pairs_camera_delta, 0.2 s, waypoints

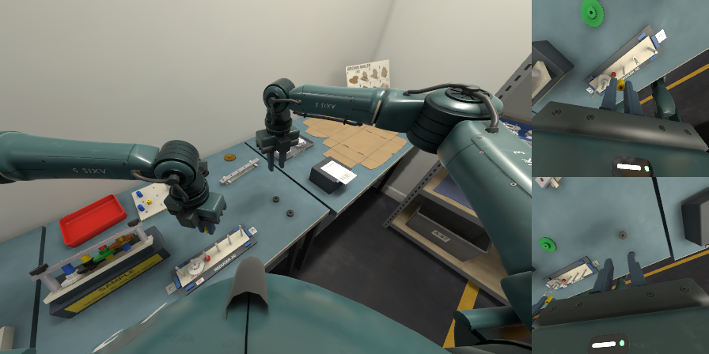R 32 -37 550, 0 72 69, 91 -29 30, 26. L -146 126 440, 0 71 70, 98 15 -15, 14. Base. Camera 543, 0 -72 -70

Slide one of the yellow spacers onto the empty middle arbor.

R: position x=+36 y=-36 z=+21 rotation rx=+0.5 ry=+1.8 rz=+1.7 | L: position x=+8 y=+26 z=+16 rotation rx=+0.0 ry=+2.1 rz=+2.1 grip=-14 | base forward=+0 left=+0 turn_left=+0.0
